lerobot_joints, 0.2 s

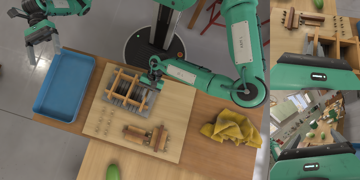R joints 20 25 8 124 -113 62 3, 605 -247 405, 76 65 -7, 58 -72 -38, 110. L joints 87 32 -126 125 19 -80 -60, 528 134 109, 72 3 -70, 5 -100 0, 11. Torso joints 727. Camera 700 180 1051, -19 -11 -97, -45 90 -2
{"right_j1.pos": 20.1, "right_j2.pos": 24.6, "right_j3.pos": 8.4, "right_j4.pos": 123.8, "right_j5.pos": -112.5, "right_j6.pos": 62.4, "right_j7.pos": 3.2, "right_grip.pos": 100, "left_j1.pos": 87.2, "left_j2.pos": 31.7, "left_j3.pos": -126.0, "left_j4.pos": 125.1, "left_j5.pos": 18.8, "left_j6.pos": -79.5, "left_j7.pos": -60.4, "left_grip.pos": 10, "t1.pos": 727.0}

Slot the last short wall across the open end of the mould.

{"right_j1.pos": 20.1, "right_j2.pos": 24.6, "right_j3.pos": 8.4, "right_j4.pos": 123.8, "right_j5.pos": -112.5, "right_j6.pos": 62.4, "right_j7.pos": 3.2, "right_grip.pos": 100, "left_j1.pos": 85.9, "left_j2.pos": 31.3, "left_j3.pos": -126.4, "left_j4.pos": 123.9, "left_j5.pos": 17.5, "left_j6.pos": -79.1, "left_j7.pos": -59.9, "left_grip.pos": 0, "t1.pos": 727.2}
